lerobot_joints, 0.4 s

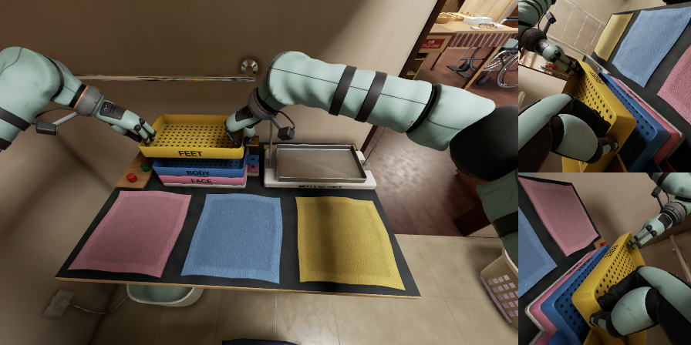R joints 108 37 -73 79 116 -62 -13, 600 72 160, 26 0 -96, 0 100 0, 0, tips 13 34 104, 18 43 106, 4 44 105. L joints 69 74 -30 80 141 -98 -44, 601 326 159, 26 1 -96, 0 100 1, 0, tips 13 -37 103, 18 -46 105, 4 -46 104. Torso joints 129. Base. Head 3 32. Camera 233 7 469, 66 4 -75, 5 -100 -1
{"right_j1.pos": 108.0, "right_j2.pos": 36.9, "right_j3.pos": -72.8, "right_j4.pos": 79.4, "right_j5.pos": 116.0, "right_j6.pos": -62.1, "right_j7.pos": -13.5, "right_grip.pos": 0, "right_thumb_x.pos": 12.7, "right_thumb_y.pos": 34.1, "right_thumb_z.pos": 103.6, "right_index_x.pos": 18.1, "right_index_y.pos": 42.9, "right_index_z.pos": 105.7, "right_middle_x.pos": 4.2, "right_middle_y.pos": 43.8, "right_middle_z.pos": 104.7, "left_j1.pos": 68.7, "left_j2.pos": 73.6, "left_j3.pos": -29.9, "left_j4.pos": 80.4, "left_j5.pos": 141.0, "left_j6.pos": -98.3, "left_j7.pos": -43.7, "left_grip.pos": 0, "left_thumb_x.pos": 13.1, "left_thumb_y.pos": -36.6, "left_thumb_z.pos": 103.3, "left_index_x.pos": 17.7, "left_index_y.pos": -45.6, "left_index_z.pos": 105.4, "left_middle_x.pos": 4.4, "left_middle_y.pos": -46.3, "left_middle_z.pos": 104.0, "t1.pos": 128.7, "forward.pos": 0.0, "left.pos": 0.0, "turn_left.pos": 0.0, "pan.pos": 3.1, "tilt.pos": 32.0}

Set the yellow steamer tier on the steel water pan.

{"right_j1.pos": 114.7, "right_j2.pos": 39.6, "right_j3.pos": -71.0, "right_j4.pos": 80.1, "right_j5.pos": 121.5, "right_j6.pos": -67.5, "right_j7.pos": -10.5, "right_grip.pos": 0, "right_thumb_x.pos": 17.9, "right_thumb_y.pos": 67.9, "right_thumb_z.pos": 82.2, "right_index_x.pos": 14.5, "right_index_y.pos": 16.8, "right_index_z.pos": 90.4, "right_middle_x.pos": 3.8, "right_middle_y.pos": 32.1, "right_middle_z.pos": 97.8, "left_j1.pos": 76.6, "left_j2.pos": 76.9, "left_j3.pos": -30.4, "left_j4.pos": 80.8, "left_j5.pos": 146.8, "left_j6.pos": -104.3, "left_j7.pos": -37.0, "left_grip.pos": 0, "left_thumb_x.pos": 18.1, "left_thumb_y.pos": -68.2, "left_thumb_z.pos": 82.1, "left_index_x.pos": 15.9, "left_index_y.pos": -19.6, "left_index_z.pos": 90.5, "left_middle_x.pos": 4.2, "left_middle_y.pos": -35.6, "left_middle_z.pos": 98.0, "t1.pos": 129.1, "forward.pos": 0.0, "left.pos": -0.1, "turn_left.pos": 0.0, "pan.pos": 3.1, "tilt.pos": 31.9}
